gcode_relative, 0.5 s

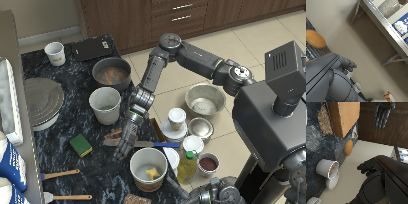R 587 -152 308, 81 -2 -58, 5 100 3, 81, tips 13 -10 103, 18 89 104, 3 90 105, -11 90 102, -24 88 86. L 500 74 346, 65 -76 1, -75 -64 13, 81, tips 13 10 103, 18 -89 104, 3 -89 105, -11 -90 102, -24 -88 86. Camera 661 390 1255, -23 -57 -79, -93 36 1

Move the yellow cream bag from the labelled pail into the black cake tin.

T1 G91 G1 X-79.1 Y16.9 Z-60.7 A-9.1 B33.3 C-1.4 S80.6
T2 G91 G1 X-0.1 Y0.4 Z0.0
